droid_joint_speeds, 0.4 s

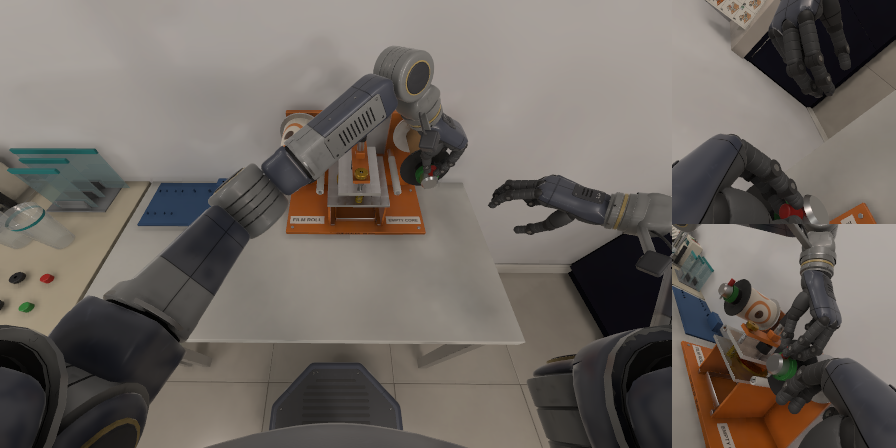R joints 91 49 -54 95 104 -88 -56, 420 -354 262, 30 36 -88, 57 67 47, 60, tips 15 9 124, 24 84 125, 6 84 125, -10 40 66, -22 39 60. L joints -18 79 -48 50 64 -76 -32, 529 -216 288, 14 0 -99, -8 100 -2, 4, tips 15 -36 124, 24 -53 125, 6 -58 126, -11 -43 56, -22 -41 51. Torso joints 579. Base. Head 0 54. Camera 106 -2 670, 58 0 -81, 0 -100 0

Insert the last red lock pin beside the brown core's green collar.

[0.00, 0.00, 0.00, 0.00, 0.00, 0.00, 0.00, 0.38, 0.000, 0.000, 0.000, 0.000, 0.000, 0.000, 0.000, 0.000, 0.000, 0.000, 0.000, 0.000, 0.000, 0.000, 0.000, 0.00, 0.01, 0.00, -0.01, 0.00, 0.00, 0.00, 0.95, -0.001, 0.031, 0.008, 0.003, -0.014, 0.004, 0.002, -0.020, 0.007, 0.000, 0.000, 0.000, 0.000, 0.000, 0.000, 0.000, 0.000, 0.000, 0.000, 0.00, 0.00]
